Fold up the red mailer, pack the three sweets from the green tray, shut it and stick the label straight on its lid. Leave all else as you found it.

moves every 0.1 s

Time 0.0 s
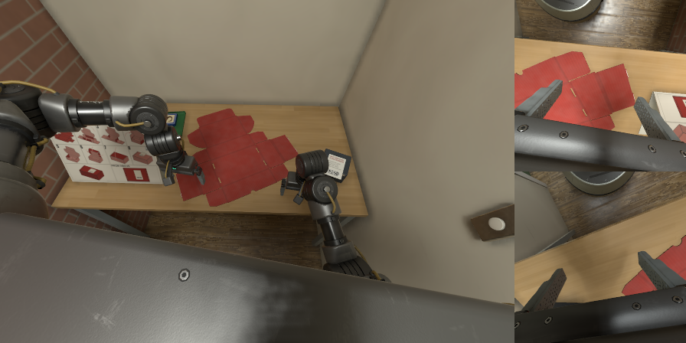C559 R538670327500600500401500516110e558639256 L435657336500600500401500516110e381566323 E510558

R500500500500500500460 L500500500500500500460
R501500498501500500460 L505499498500508500460e503494504
R503499495502500500460 L511497495500520499460e508489508
R506499491503500500460 L520495491500533498460
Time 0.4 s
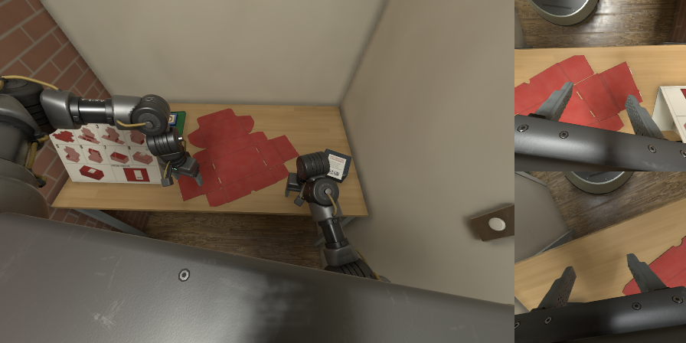C559 R539670326500600502401500516072e558640255 L438656335501600500405501533073e383564324 E510558

R508499488504500499460 L525494488500542498460
R508499486504500499460 L529494487501547498460
R508498486504500499460 L530493488501549498460e522496514
R508499487504500499465 L530493487501550498463e527487517
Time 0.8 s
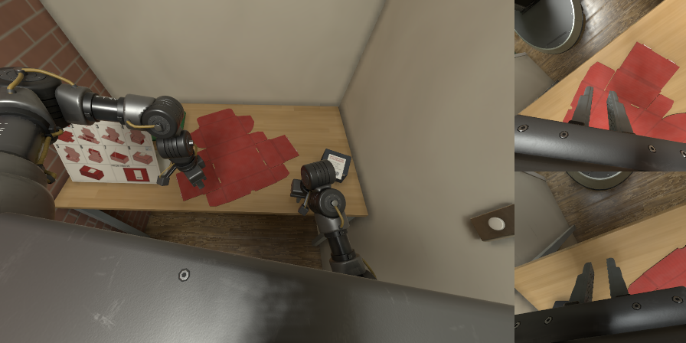C559 R542670321501600507401500516014e562642248 L449654331503600500444502583016e390563329 E510558

R509499487504500499500 L529493487501550499500e529484518
R508499487504500500500 L529494487502550499500
R509498487504500500500 L529494487502550499500
R507499488504500499500 L528494487502549499500
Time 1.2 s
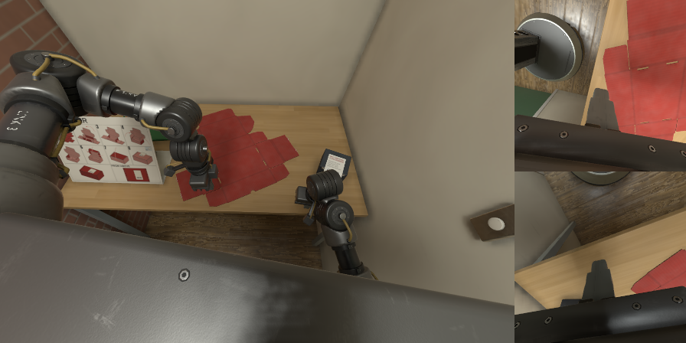C559 R545669317501599512401500516000e566643241 L459652326504600499500501600000e401559335 E510558

R506499489503500499500 L528493487502549500500
R503500493 L529493487502549500500e537493512
R502500497 L530494487502550500500e542486512
L530494487501550501500e545483511
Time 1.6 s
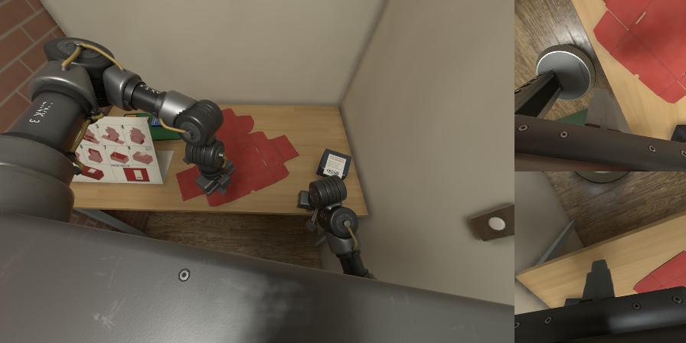C559 R547669314502599515401500516000e568644237 L472649320504600499569498572000e415556340 E510558

L529493487501550501500e544485508
L529493487502549501500e542489506
L528494487502549501500e543491503
L526495488501545502500e539494502
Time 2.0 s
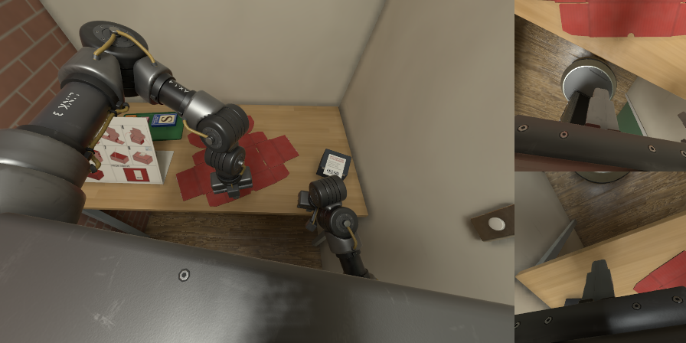C559 R547669314502599515401500516000e568643237 L483646315501600500599499513000e433551343 E510558

L522495490501537502500e533495500
L515496494501525501500
hold
hold
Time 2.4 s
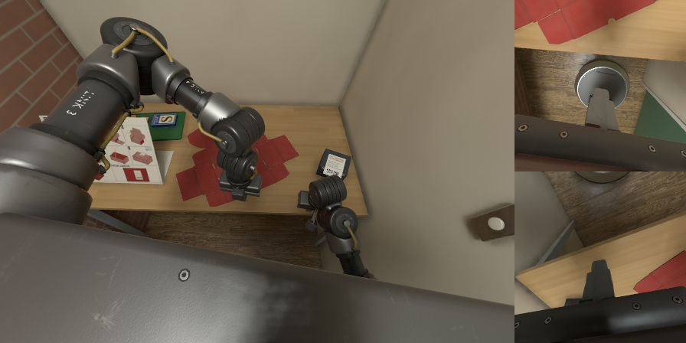C559 R547669314502599515401500516000e568644237 L488645313500600500599500483000e443550343 E510558

L499500500
hold
E502499
E517495
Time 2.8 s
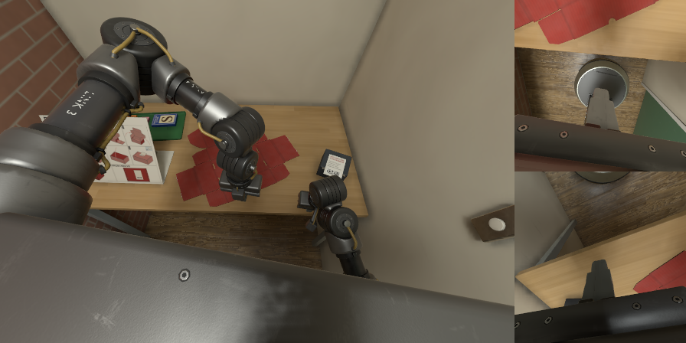C559 R547669314502599515401500516000e568644237 L489645313500600500599500484000e443551343 E510558

E544487
E579477
E611468
E636461
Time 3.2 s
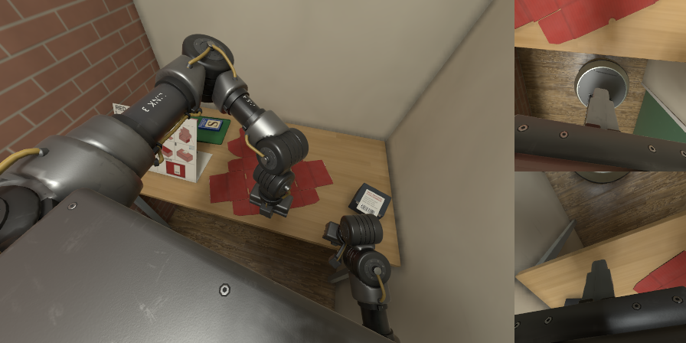C553 R570671293507599513412500547000e566645214 L515647312500600500588500453000e481552354 E528553

E652456
E655455
E647457
E626463
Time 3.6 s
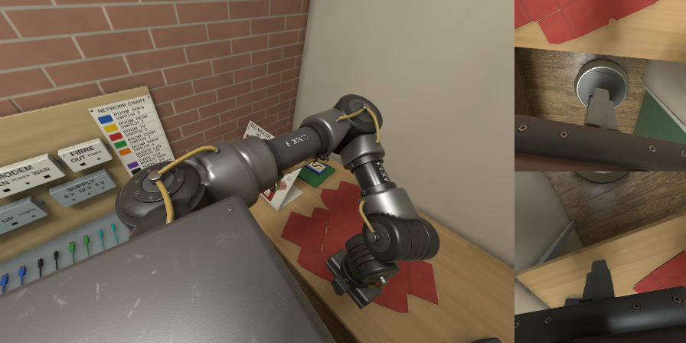C543 R593674238513599507456500590000e543649176 L559651286500600500544500410000e557556340 E564543

E597472
E560483
hold
hold
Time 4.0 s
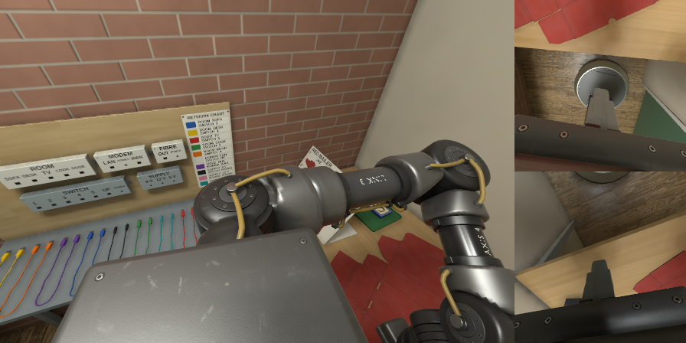C538 R592676213515599503481500598000e528651166 L572652267500600500519500402000e584557320 E580538

hold
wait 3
E499500
E487504
E462512
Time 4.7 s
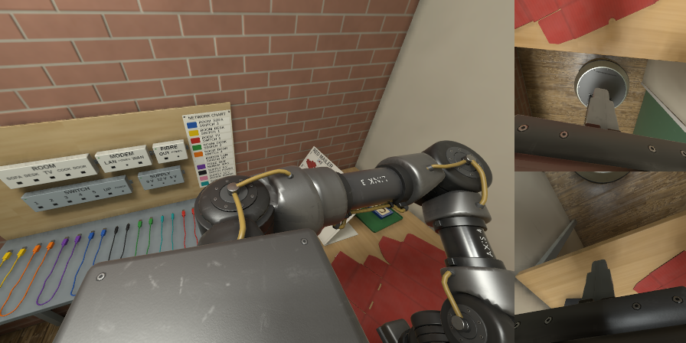C538 R592676213515599503481500598000e528651166 L572652267500600500519500402000e584557320 E579538

E429522
E395532
E368541
E350546
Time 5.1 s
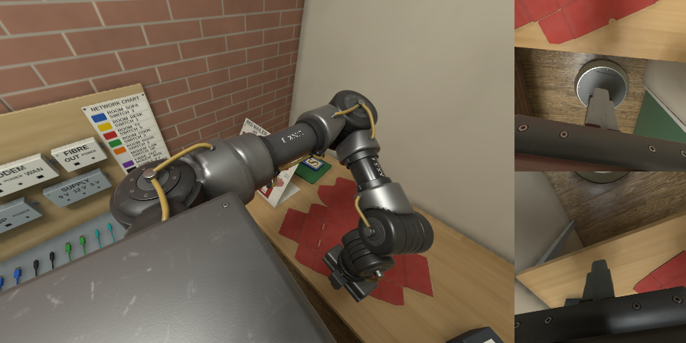C546 R590673255512599509441500581000e552648185 L549650295500600500559500419000e537555348 E554546

E343549
E349547
E364542
E390534
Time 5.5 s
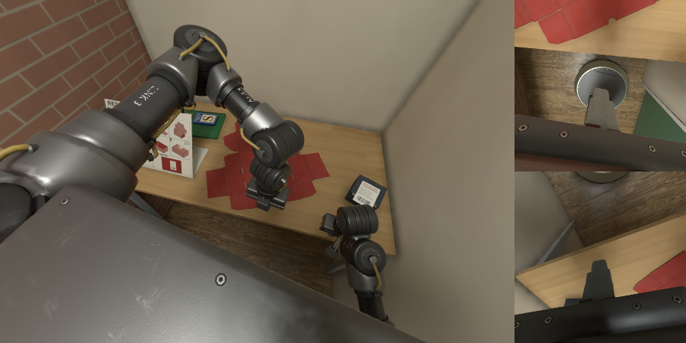C556 R564670301506599514407500538000e567645221 L507646313500600500593500462000e469551352 E523556

E425523
hold
hold
hold
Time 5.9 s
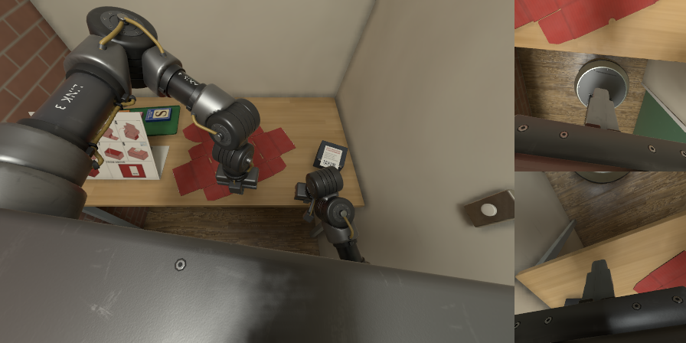C560 R544669316502599515401500513000e568643240 L486645313500600500599500487000e440550342 E508560

hold
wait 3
B500500502
B500500506
B500500514
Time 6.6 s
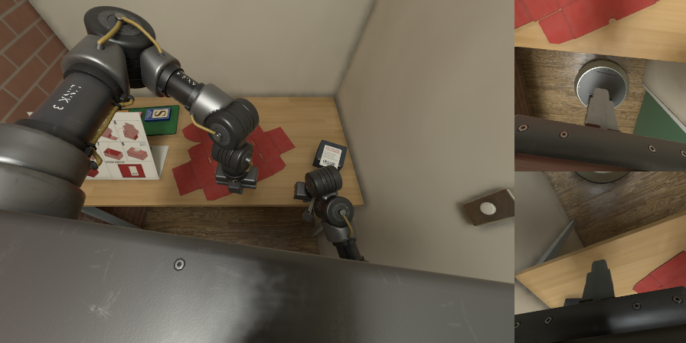C561 R544669316502599515401500513000e568643240 L486645313500600500599500487000e439550341 E508560

B500500522
B500500530
B500500536
L499500500 B500500544
